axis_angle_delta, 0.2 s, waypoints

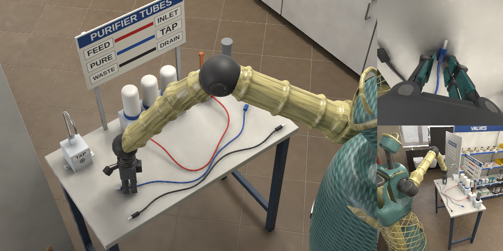R 846 -41 21, 5 2 -100, 45 -89 1, 29. Camera 187 924 1707, 25 -59 -77, -93 -36 -3

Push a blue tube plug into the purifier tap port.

position: 0.0 0.0 0.1; gripper: 0.1
